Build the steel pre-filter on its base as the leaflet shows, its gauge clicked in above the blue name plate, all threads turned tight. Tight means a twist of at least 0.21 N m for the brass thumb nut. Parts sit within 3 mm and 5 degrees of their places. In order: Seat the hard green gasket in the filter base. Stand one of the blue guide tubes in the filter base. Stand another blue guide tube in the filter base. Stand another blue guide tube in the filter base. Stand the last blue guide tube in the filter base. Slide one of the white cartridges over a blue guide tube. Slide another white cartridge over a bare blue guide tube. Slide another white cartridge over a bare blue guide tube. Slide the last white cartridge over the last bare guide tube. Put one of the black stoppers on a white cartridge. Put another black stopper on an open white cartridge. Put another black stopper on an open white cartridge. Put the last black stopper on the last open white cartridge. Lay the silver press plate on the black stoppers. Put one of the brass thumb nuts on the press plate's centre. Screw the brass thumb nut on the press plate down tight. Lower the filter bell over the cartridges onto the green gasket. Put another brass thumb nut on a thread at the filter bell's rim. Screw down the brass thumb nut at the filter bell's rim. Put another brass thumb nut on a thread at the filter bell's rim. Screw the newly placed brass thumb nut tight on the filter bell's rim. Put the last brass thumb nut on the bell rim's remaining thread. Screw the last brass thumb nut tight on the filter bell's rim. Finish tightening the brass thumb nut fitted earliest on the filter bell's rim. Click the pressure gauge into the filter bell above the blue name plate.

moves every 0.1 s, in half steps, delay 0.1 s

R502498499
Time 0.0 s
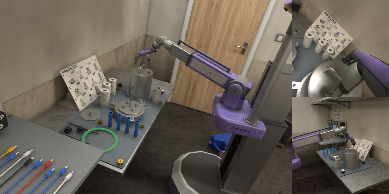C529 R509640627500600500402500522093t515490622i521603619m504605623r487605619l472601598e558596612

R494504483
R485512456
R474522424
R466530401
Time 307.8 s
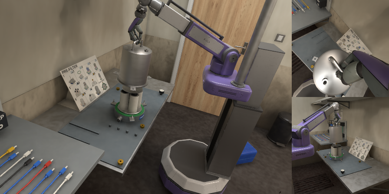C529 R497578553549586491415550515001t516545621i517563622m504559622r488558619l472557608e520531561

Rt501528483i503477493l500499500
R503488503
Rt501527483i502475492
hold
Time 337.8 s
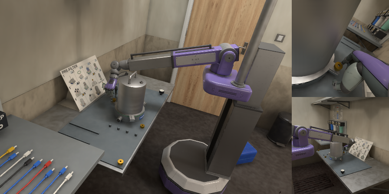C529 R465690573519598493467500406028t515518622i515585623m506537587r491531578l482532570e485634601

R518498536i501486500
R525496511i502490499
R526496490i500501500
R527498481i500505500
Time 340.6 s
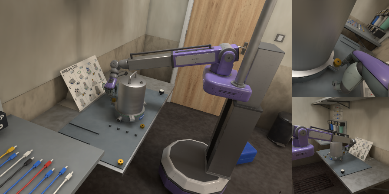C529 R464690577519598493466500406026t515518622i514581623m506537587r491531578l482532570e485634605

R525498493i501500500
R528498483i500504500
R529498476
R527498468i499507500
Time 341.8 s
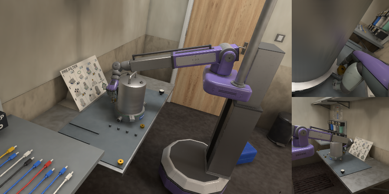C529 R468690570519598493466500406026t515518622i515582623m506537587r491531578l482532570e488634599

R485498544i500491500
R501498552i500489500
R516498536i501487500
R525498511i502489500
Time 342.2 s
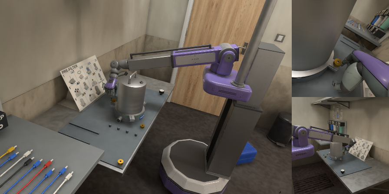C529 R464690577519598493466500406026t515518622i514581623m506537587r491531578l482532570e485634605

R525498493i500499500
R528498483i500504500
R529498476
R527496468i500507500
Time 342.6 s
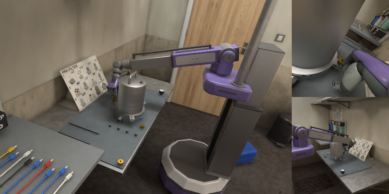C529 R469690577519598493466500406020t515518622i515571623m506537587r491531578l482532570e489634605

R515498456i500510501
R499498450i499512501
R485500467i498513500
R480498494i499506500
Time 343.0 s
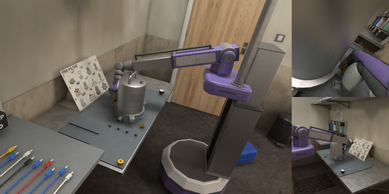C529 R472690570519598493466500406023t515518622i516576623m506537587r491531578l482532570e492634598

R482498513i500498500
R482498519i500496500
R478498523i500496500
R473498532i500494500
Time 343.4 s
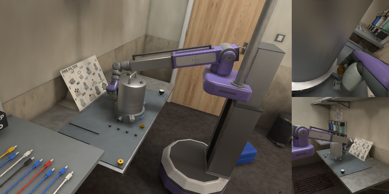C529 R468690570519598493467500406026t515518622i515582623m506537587r491531578l482532570e488634599

R485498544i500491500
R501498552i500488500
R516496536i501487500
R523496512i502489500
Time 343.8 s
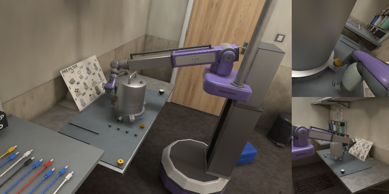C529 R464690577519598493466500406026t515518622i514581623m506537587r491531578l482532570e485634605

R527498492i501500500
R528498483i500504500
R529498476
R525498469i499507500
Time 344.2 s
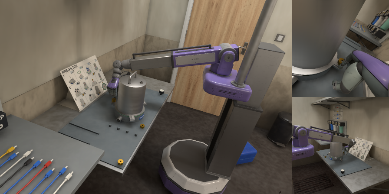C529 R469690577519598493466500406020t515518622i516571623m506537587r491531578l482532570e489634605

R515498456i499509501
R501498449i499512501
R494500463i499513500
R497500484
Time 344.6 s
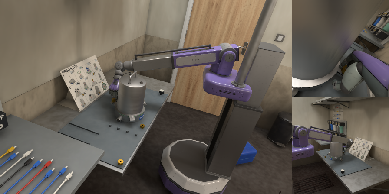C529 R472690570519598493466500406022t515518622i515575623m506537587r491531578l482532570e492634598

Ri500499500
Ri500496500
hold
hold
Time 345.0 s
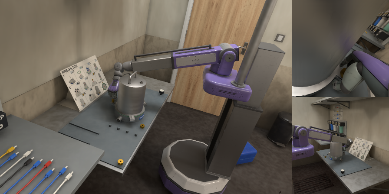C529 R472690567519598493466500406025t515518622i515579623m506537587r491531578l482532570e492634596

hold
hold
R494498505
R485498511
R479498516
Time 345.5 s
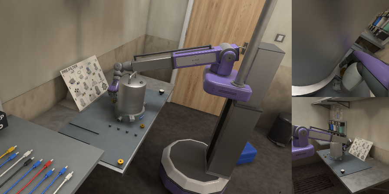C529 R471690568519598493466500406024t515518622i515577623m506537587r491531578l482532570e491634597

R480496520
R476496524
R473498532i499495500
R483498545i499491500
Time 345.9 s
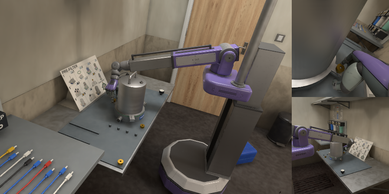C529 R466690571519598493467500406027t515518622i515585623m506537587r491531578l482532570e487635599

R501496552i500488500
R516496536i501487500
R523496512i502490500
R525498491i501500500
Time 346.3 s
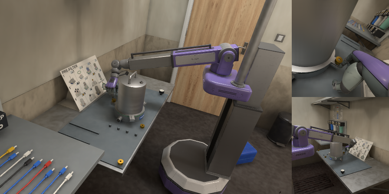C529 R466690579519598493466500406022t515518622i515574623m506537587r491531578l482532570e486635606

R528498483i500504500
R529498476
R527498468i499507500
R514498454i500509501
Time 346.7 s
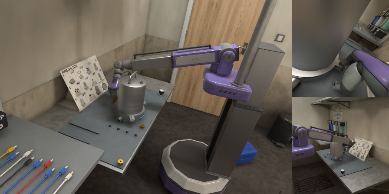C529 R471690576519598493466500406019t515518622i515569622m506537587r491531578l482532570e491634604

R499498450i499512501
R487500466i499513501
R481500493i499508500
R479498512i500499500
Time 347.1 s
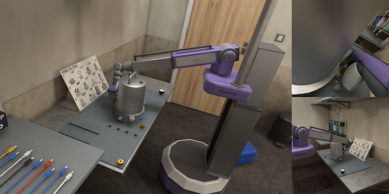C529 R471691568519598493466500406025t515518622i515580623m506537587r491531578l482532570e491634597

R480496520i500496500
R476498524
R475498531i500494500
R485498544i500491500
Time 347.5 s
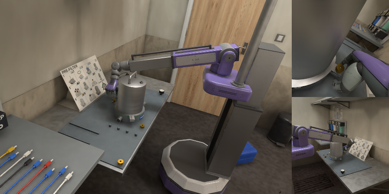C529 R466691571519598493467500406027t515518622i515585623m506537587r491531578l482532570e487635599

R501498552i500489500
R516496536i501487500
R525496511i501489500
R527498492i500499500
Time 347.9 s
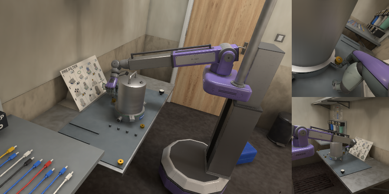C529 R466690579519598493466500406022t515518622i515574623m506537587r491531578l482532570e486635606

R528498483i500504500
R529498476
R527498468i500506500
R515498456i500509501
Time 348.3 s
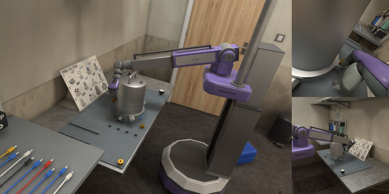C529 R471690576519598493466500406020t515518622i515569622m506537587r491531578l482532570e491634604

R501498449i499511501
R494500463i499513500
R497500484i499508500
Ri500499500
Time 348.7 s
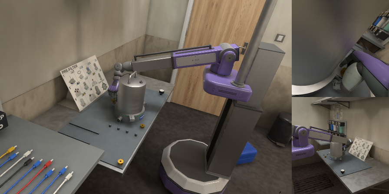C529 R472691568519598493466500406025t515518622i515580623m506537587r491531578l482532570e492634597

hold
Ri500497500
Ri500498500
hold
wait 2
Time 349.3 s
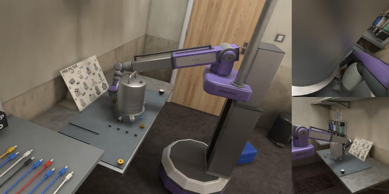C529 R472691568519598493466500406024t515518622i515577623m506537587r491531578l482532570e492634597

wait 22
R500468500
R495436498500498500500
R476412486502492504500
R456406470502486505500
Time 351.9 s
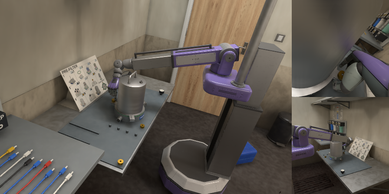C529 R471683567519598493467500406024t515518622i515577623m506537587r491531578l482532570e492630596

R439416442503482512500
R436434417502482514500
R444454396504486518500
R458468381504492518500
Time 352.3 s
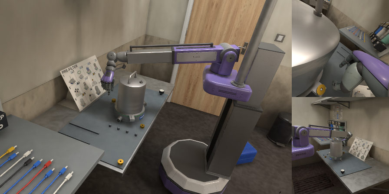C529 R459668554512599498478500402024t515518622i515577623m506537587r491531578l482532570e481615586

R475478371503496521500
R491488368502500519500
R505496364502504519500
R514500364502508519500
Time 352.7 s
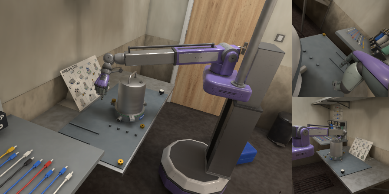C529 R453665529500600501481501402024t515518622i515577623m506537587r491531578l482532570e479611563

R523506367502510519500
R532510367504510518500
R540514370504512518500
R546516372504512518500
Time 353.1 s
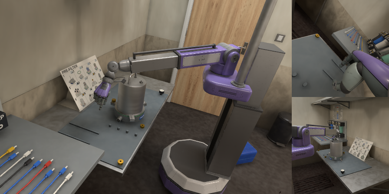C529 R457666502488599504475501403024t515518622i515577623m506537587r491531578l482532570e488611539

R551520374503510516500
R556524376503510516500
R561530378503510516500
R566532383503508516500
